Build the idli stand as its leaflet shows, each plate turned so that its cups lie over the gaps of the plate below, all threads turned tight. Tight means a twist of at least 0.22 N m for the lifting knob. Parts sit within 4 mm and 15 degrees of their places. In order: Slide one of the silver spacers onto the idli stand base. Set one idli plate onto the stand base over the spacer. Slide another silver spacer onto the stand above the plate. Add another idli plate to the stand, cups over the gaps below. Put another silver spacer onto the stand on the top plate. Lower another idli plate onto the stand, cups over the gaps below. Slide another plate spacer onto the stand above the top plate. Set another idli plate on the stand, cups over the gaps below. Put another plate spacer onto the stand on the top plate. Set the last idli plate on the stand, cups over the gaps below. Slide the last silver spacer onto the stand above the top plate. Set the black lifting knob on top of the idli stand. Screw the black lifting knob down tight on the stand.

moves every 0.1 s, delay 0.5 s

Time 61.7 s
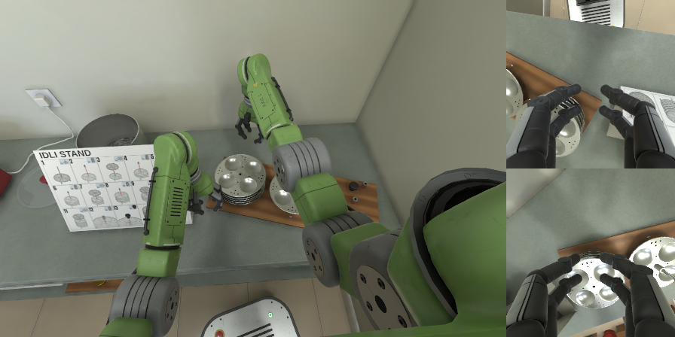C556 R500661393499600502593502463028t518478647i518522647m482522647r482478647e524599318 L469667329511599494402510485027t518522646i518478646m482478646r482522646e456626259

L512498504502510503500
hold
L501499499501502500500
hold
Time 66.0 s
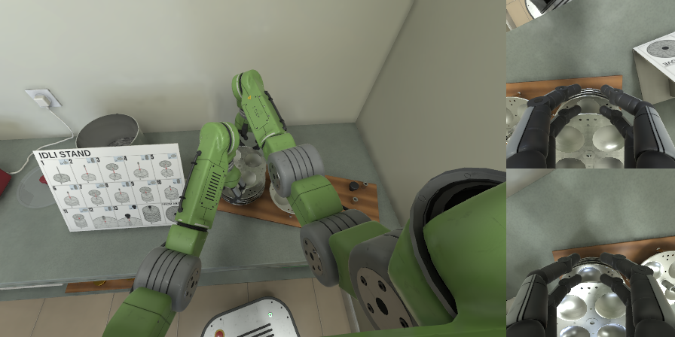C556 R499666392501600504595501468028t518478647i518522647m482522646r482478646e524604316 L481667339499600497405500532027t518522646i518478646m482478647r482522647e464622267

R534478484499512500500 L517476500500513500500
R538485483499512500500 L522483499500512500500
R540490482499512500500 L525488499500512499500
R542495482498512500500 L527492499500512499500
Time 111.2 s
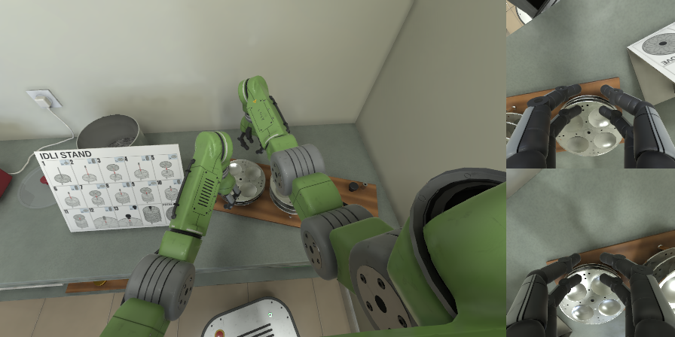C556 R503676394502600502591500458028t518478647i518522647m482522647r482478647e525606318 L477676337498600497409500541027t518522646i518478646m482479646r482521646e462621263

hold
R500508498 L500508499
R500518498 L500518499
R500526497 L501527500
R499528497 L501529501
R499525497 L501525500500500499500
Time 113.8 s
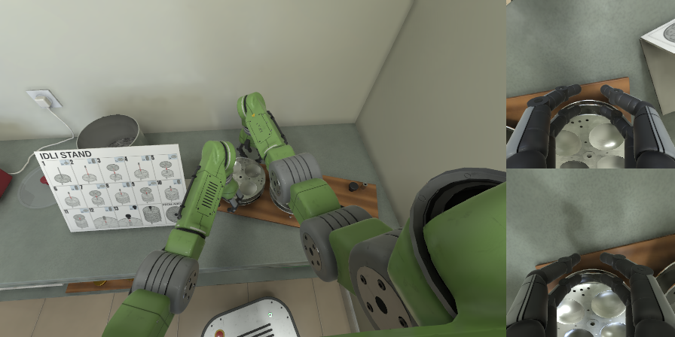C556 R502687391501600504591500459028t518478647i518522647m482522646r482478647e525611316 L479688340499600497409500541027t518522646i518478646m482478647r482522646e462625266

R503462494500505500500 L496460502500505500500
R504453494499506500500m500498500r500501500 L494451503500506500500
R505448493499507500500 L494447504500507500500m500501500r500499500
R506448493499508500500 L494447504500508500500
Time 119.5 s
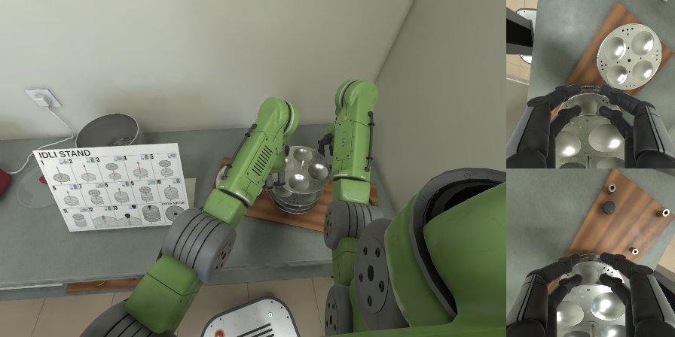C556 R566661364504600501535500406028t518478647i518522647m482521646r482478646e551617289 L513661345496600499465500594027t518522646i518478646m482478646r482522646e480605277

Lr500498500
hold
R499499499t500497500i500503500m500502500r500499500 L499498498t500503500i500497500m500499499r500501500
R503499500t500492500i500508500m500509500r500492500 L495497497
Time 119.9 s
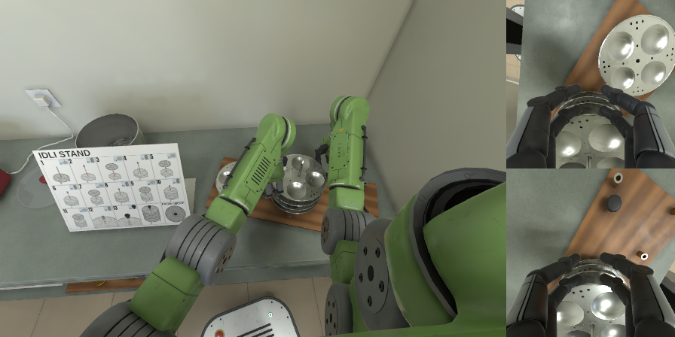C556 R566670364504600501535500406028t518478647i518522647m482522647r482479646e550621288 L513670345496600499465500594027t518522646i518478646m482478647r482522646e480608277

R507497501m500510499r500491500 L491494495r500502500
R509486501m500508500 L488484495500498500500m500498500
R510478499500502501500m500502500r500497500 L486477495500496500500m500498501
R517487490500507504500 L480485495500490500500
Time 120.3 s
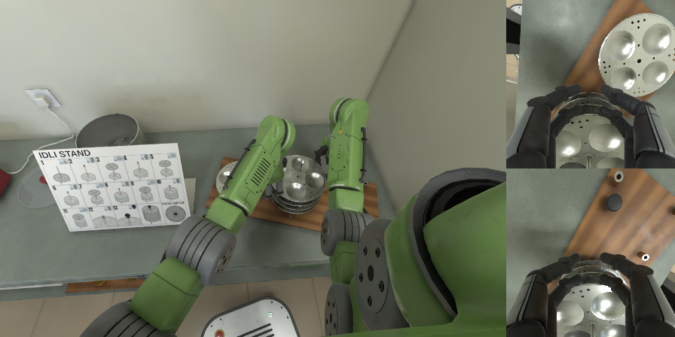C556 R566670364504600502535500406028t518478647i518522647m482522647r482478646e550621288 L513670345496600499465500594027t518522646i518478646m482478647r482522647e480609277

R525503480500512506500 L473501494499484500500e486504494
R529515474500516507500 L470512493499481500500e484508493
R528519473500517508500 L470513494500481500500e485511492
R523520471500517508500 L470514494500481500500
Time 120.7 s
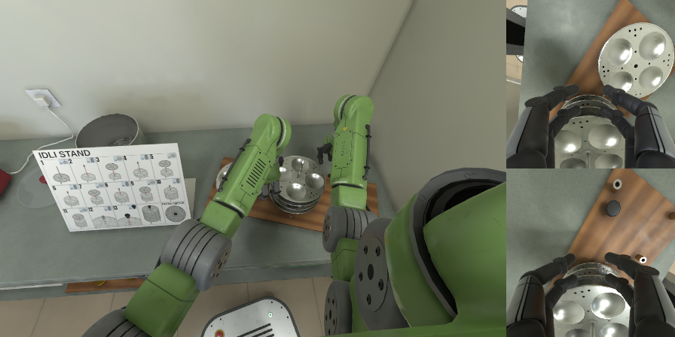C556 R569667365503600502535501406043t518471647i518529647m482531646r482470646e551620289 L510666343497600499463499593033t518525646i518475646m482477646r482524647e478609275

R517517470500517508500 L470514494500481500500
R509513469500517507500 L470514494500481501500
R501510467500516507500 L470514494500481501500
R493507464500516508500 L470513494500482500500
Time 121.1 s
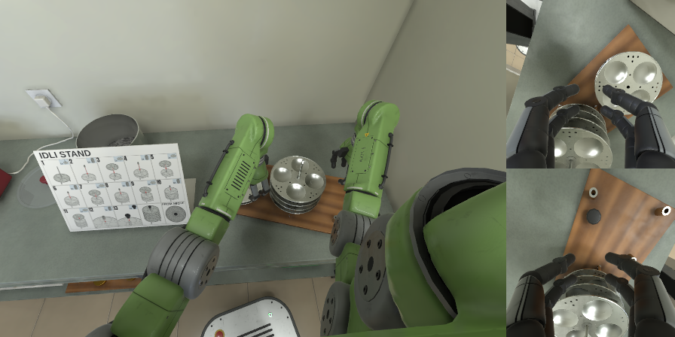C556 R580670356493600502514503401043t518470647i518530647m482530646r482470646e556622284 L498667341498600498441500581033t518525646i518475646m482475647r482524647e471612271

R488504464500516508500 L472513494500483500500
R486506465499516508500 L478510495500486500500
R486509468499514507500e484502473 L485507496500490500500
R490515478499510505500e488504481 L492503498500495500500e497499499
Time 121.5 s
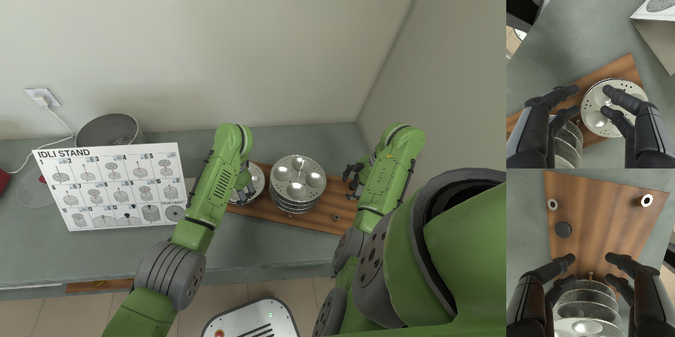C556 R585675346484599505493504400043t518470647i518530647m482530646r482470646e557625278 L487672340498600498423500564033t518525646i518475646m482475647r482524647e466616268

R495517489500505502500e495502493 Le499500500
R498513496
hold
R500500499
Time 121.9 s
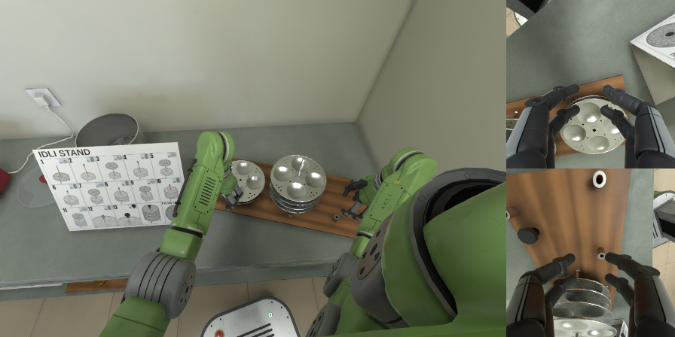C556 R580678332475596510470502405043t518470647i518530647m482530646r482470646e552629266 L477677338499600497411500546033t518525646i518475646m482475647r482524647e462620265

hold
hold
hold
hold
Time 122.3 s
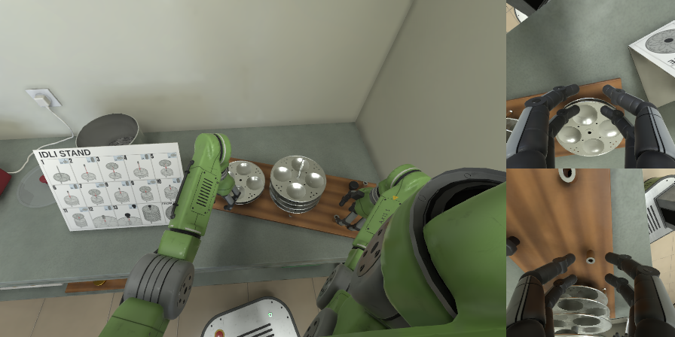C556 R578684328473596511463500407043t518470647i518530647m482530646r482470646e548630260 L476678338499600497410500543033t518525646i518475646m482475647r482524647e461621264

R500507499t500505500i500494500m500495500r500505500
R500515499
R499520499t500505500m500495500r500505500
R499519499t500501500i500497499m500498500r500502500
R500516498t500505498i500492497m500493498r500507498
R500513498t500501500i500498500m500499500r500501500
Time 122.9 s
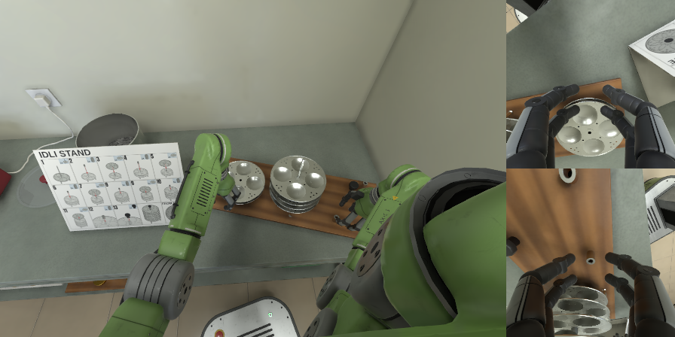C556 R578684328473596511463500407043t518470647i518530647m482530646r482470646e548630260 L476678338499600497410500543033t518525646i518475646m482475647r482524647e461621264

R500508499t500505499i500493499m500493499r500507499
R499502499t500498501i500504501m500502501r500499501
Ri500504501
Rr500497501
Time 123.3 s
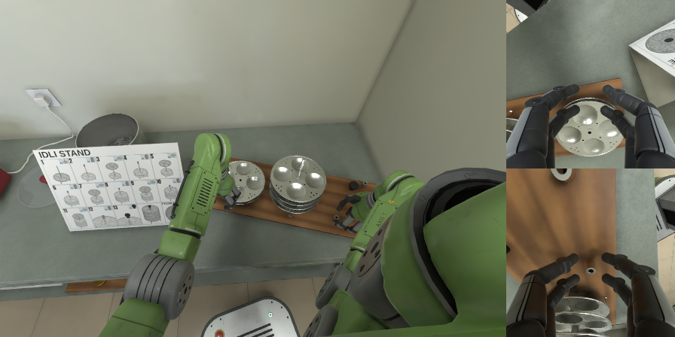C556 R578692328473596511464500407032t518476646i518523646m482525646r482475646e548633260 L476678338499600497410500543033t518525646i518475646m482475647r482524647e461621264

Rt500502500i500498500m500498500r500502500
Rt500505500i500495500m500496500r500504500
Rm500496500r500505500
Rt500504500i500495500m500496500r500504500
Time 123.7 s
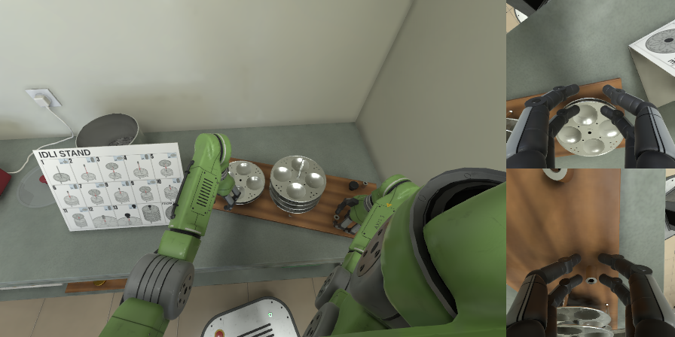C556 R578695328473596511463500407026t518478646i518520646m482521646r482479646e548634260 L476678338499600497410500543033t518525646i518475646m482475647r482524647e461621264

Rt500504500i500495500m500496500r500504500
Rt500504500m500496500r500504500
Rt500501500m500499500r500502500
Rt500504499i500493498m500493498r500507498
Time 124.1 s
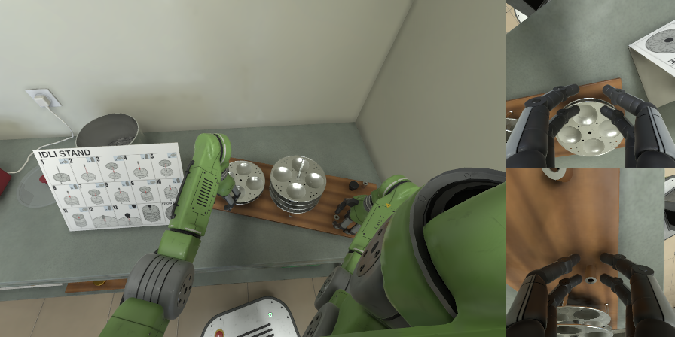C556 R578695328473596511463500407024t518480646i518520646m482520646r482480646e548634260 L476678338499600497410500543033t518525646i518475646m482475647r482524647e461621264

Rt500508497i500488495m500487495r500513495
Rt500510495i500485493m500484493r500516493
Rt500507497i500490495m500485494
Rt500495503i500509504m500500501r500500501
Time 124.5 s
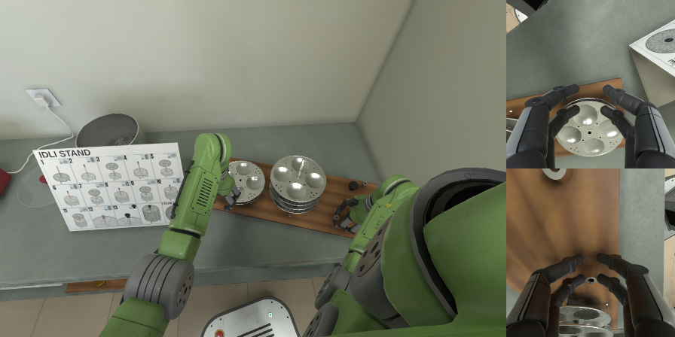C556 R578695328473596511463500407014t518485646i518515647m482516646r482484647e548634260 L476678338499600497410500543033t518525646i518475646m482475647r482524647e461621264

Rt500494503
Rm500499501r500500501
R500498499
R499488499
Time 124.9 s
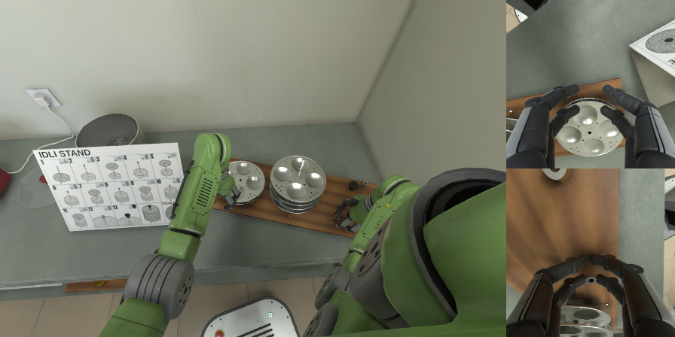C556 R578695328473596511463500407000t518491644i518505643m482514646r482486646e548634260 L476678338499600497410500543033t518525646i518475646m482475647r482524647e461621264

R499476501500501500500m500497500
R497462506500502500500r500502499
R494455511500504500500
R491453518500507500500m500497499r500503499
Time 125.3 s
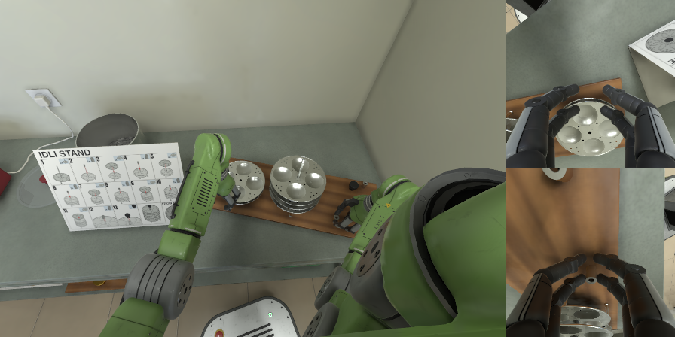C556 R578695328473596511463500407010t518487646i518512646m482516647r482485647e548634260 L476678338499600497410500543033t518525646i518475646m482475647r482524647e461621264

R489454523500509501500
R488455526500510501500m500497498
R487456527500511501500m500497498r500504499
R485456526500511501500m500497498
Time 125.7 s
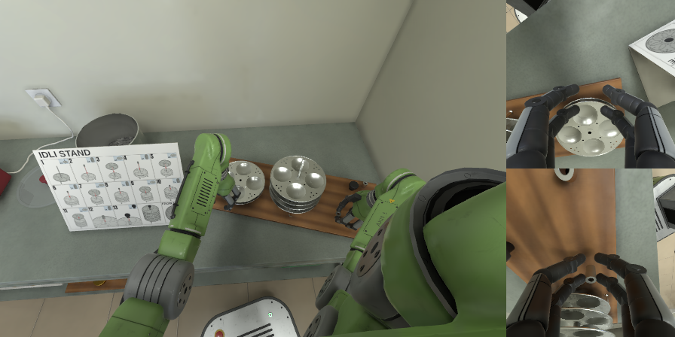C556 R578686329473596512462501407012t518486646i518513646m482515648r482484647e548631260 L476678338499600497410500543033t518525646i518475646m482475647r482524647e461621264

R481456523500512501500
R476457519500513500500r500504498
R470458515500514500500m500496499
R463462509500514500500r500505498
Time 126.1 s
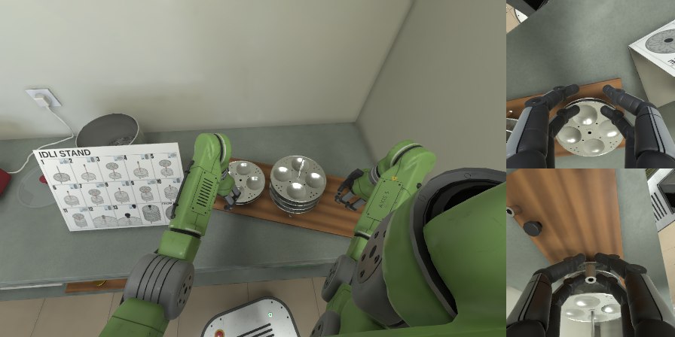C556 R574667338475596515451501413012t518486646i518513646m482515647r482484647e551627265 L476678338499600497410500543033t518525646i518475646m482475647r482524647e461621264

R459467504500515501500
R456472500501515501500
R458479498501514501500
R470494497500510501500e493500495
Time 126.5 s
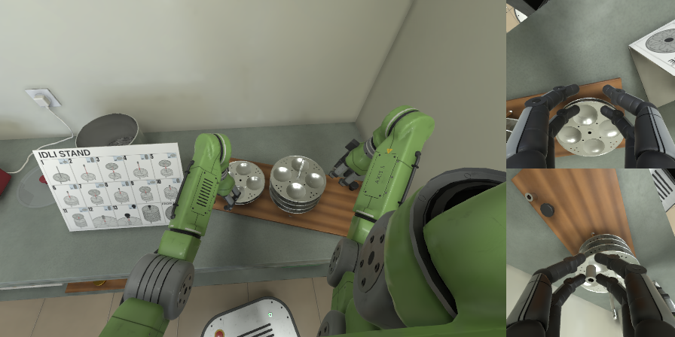C556 R565648349478596519435500424012t518486646i518513646m482515647r482485647e551620273 L476678338499600497410500543033t518525646i518475646m482475647r482524647e461621264

R484508498e496502493
R494509499500502501500m500495498e498503495
R498504499e500503499
R500500499500500500500e500501500
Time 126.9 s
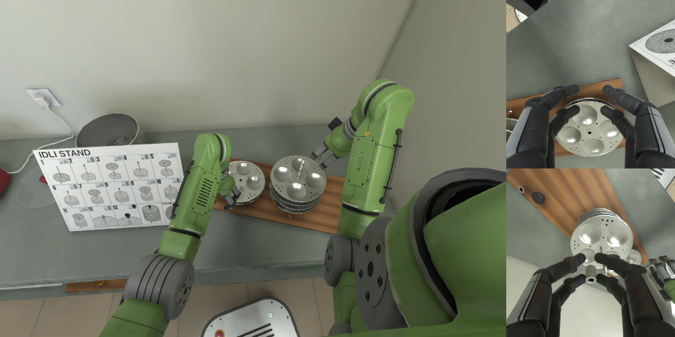C556 R548635351483596524420501440012t518486646i518513646m482515647r482485647e548618272 L476678338499600497410500543033t518525646i518475646m482475647r482524647e461621264

R500499498m500495499r500505499e500500501
Re500500501
Rr500506498
Rm500494498r500506498
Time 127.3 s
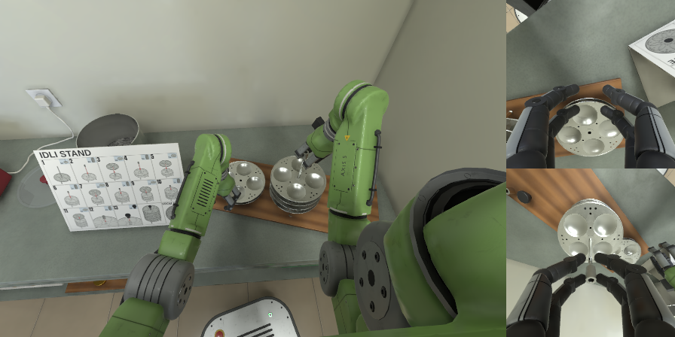C556 R542637351484596525416500446012t518486646i518513646m482515647r482485647e547618271 L476678338499600497410500543033t518525646i518475646m482475647r482524647e461621264

hold
hold
R500502499
R500505499r500506498
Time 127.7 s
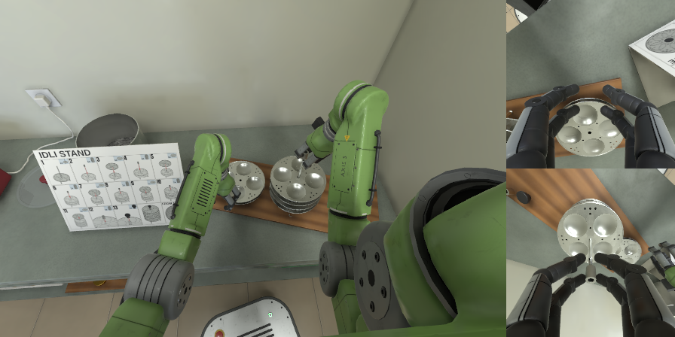C556 R542637351484596525416500446012t518486646i518513646m482515647r482485647e546618271 L476678338499600497410500543033t518525646i518475646m482475647r482524647e461621264

R500506499
R500504499e500501498
R499503499e500499497
R499503499
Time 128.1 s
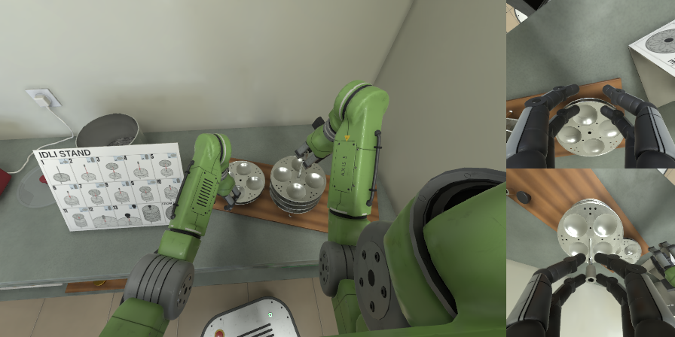C556 R542637351484596525416500446012t518486646i518513646m482515647r482485647e547619271 L476678338499600497410500543033t518525646i518475646m482475647r482524647e461621264

Rm500493498r500507498
hold
hold
hold
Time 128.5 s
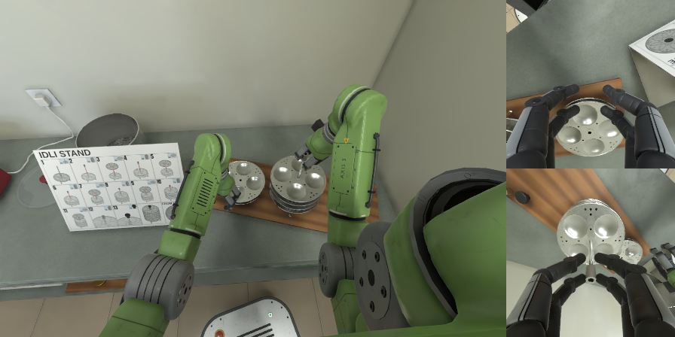C556 R543640351484596525416500446012t518486646i518513646m482515647r482485647e546620270 L476678338499600497410500543033t518525646i518475646m482475647r482524647e461621264

Rm500493497r500507497
R500500498
R500506498
R499512499
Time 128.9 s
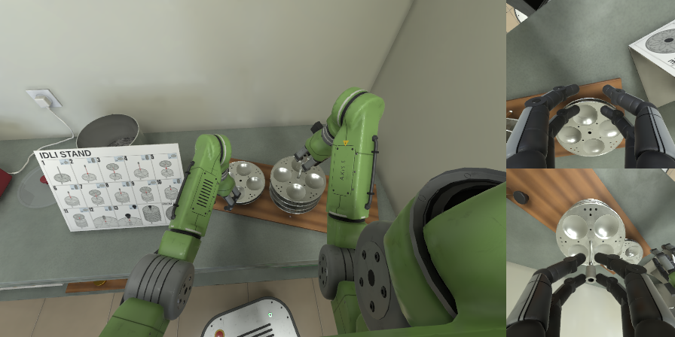C556 R542641351484596525416500446012t518486646i518513646m482514647r482485647e546620270 L476679338499600497410500543033t518525646i518475646m482475647r482524647e461621264

R499517499
R499520499
R500529499
R500536499
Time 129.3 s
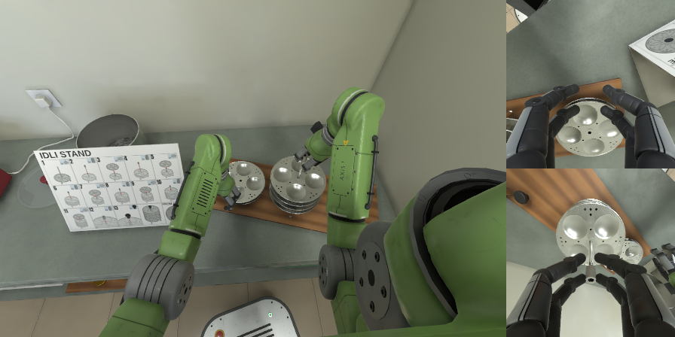C556 R543641351484596525416500446012t518486646i518513646m482514647r482486647e546621269 L476679338499600497410500543033t518525646i518475646m482475647r482524647e461621264

R500534499
R499527498r500507497
R499519498
R499513499
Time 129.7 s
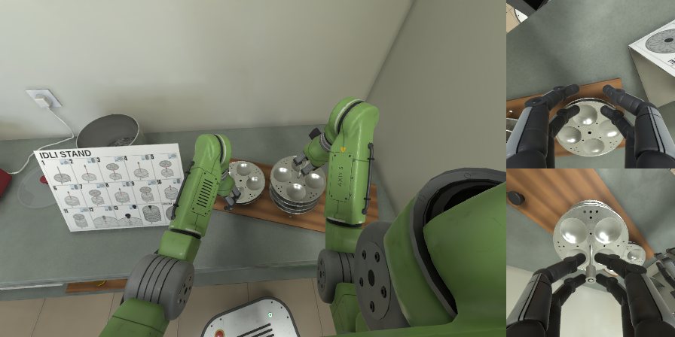C556 R542647351484596524416500446012t518486646i518513646m482514647r482486647e546625268 L476679338499600497410500543033t518525646i518475646m482475647r482524647e461621264

R500506499
hold
Rm500492497
Rr500508498
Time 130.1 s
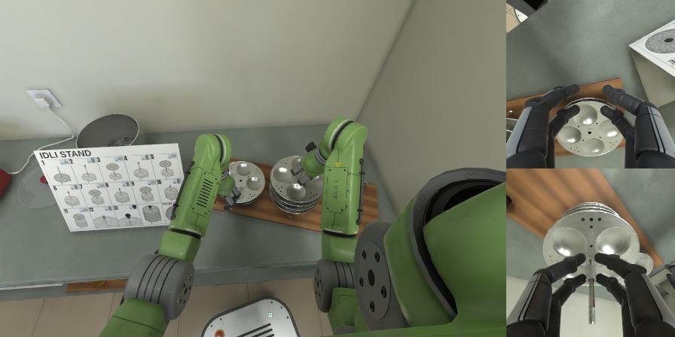C556 R542662351484596524416500446012t518486646i518513646m482515647r482486646e546632264 L476679338499600497410500543033t518525646i518475646m482475647r482524647e461621264

Rt500497500i500504500m500496498r500504498 Lt500498500i500503500m500503500r500498500
Rt500492500i500509500m500502498r500498498 Lt500497500i500505499m500506499r500494499
R500498499i500508500m500503498r500497498 Lt500488496i500517494m500517494r500483494
R500497498m500504499r500496499 Lt500498499i500503499m500504499r500496499
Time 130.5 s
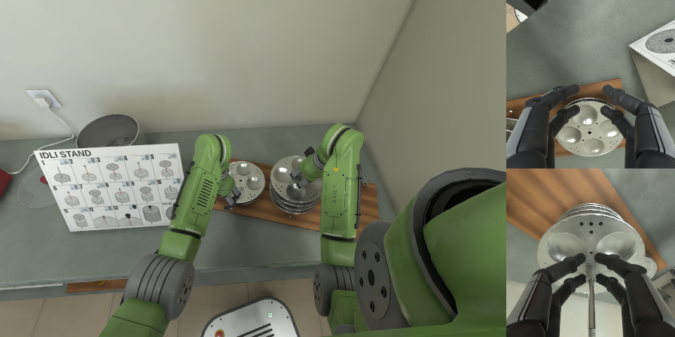C556 R542665351484596525416500446012t518486646i518513646m482514647r482486646e546633264 L476679338499600497410500543033t518525646i518475646m482475647r482524647e461621264

R500494498m500504500r500496500 Lt500502501i500496502m500496502r500505502
R501486496m500505502r500496502 Lm500491503r500509503
R501478495500499500500r500497502
R498475499500493498500 Lm500498500
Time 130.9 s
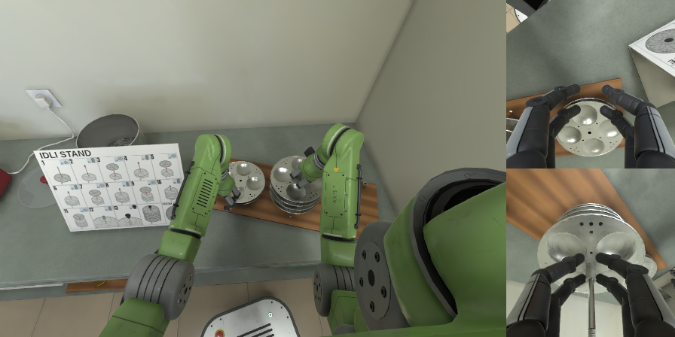C556 R542665351484596525416500446022t518481646i518519646m482516645r482484645e546633264 L476679338499600497410500543027t518522646i518479646m482479646r482520646e461621264

R494479504500487497500r500499500
R490487509500483497500
R488495512500482497500
R486499514500481496500
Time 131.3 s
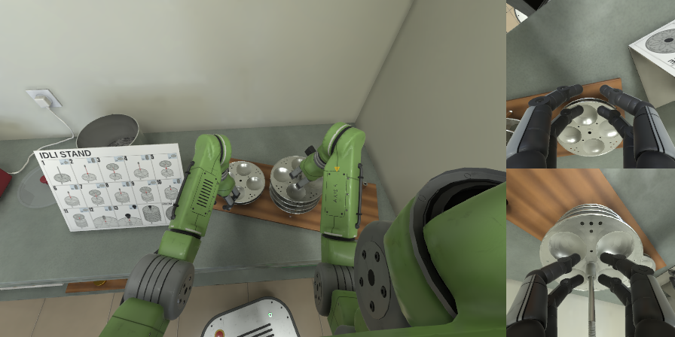C556 R543661350484596525416500446028t518478646i518522647m482520646r482480646e546631264 L476679338499600497410500543026t518522646i518479647m482479647r482521646e461621264

R487499514501481496500
R487498513501481497500
R487498513501481497500
R486499513501481496500
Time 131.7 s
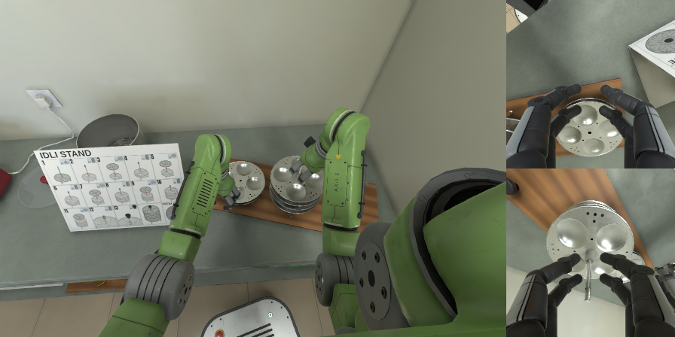C556 R541654352483596522425502433028t518478646i518522647m482522647r482478646e546627269 L476679338499600497410500543027t518522647i518478647m482478646r482522646e461621264

R486499514501481496500
R486500514501481496500
R487501513501481496500
R487502513501481497500
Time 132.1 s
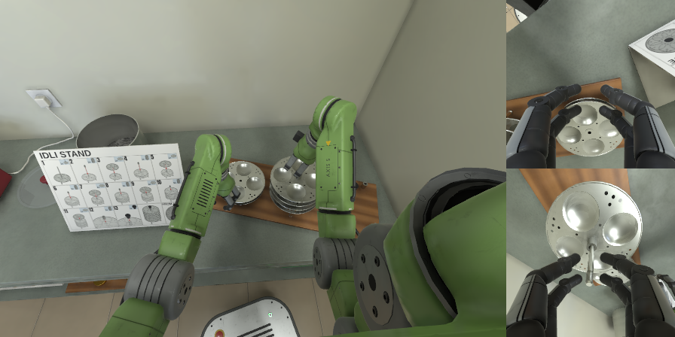C556 R536654358483597518446506416028t518478646i518522647m482522647r482478646e546624276 L476679338499600497410500543027t518522647i518478647m482478646r482522646e461621264

R487503513501481497500
R487504513501481496500
R486505513501481496500
R486507513501481496500
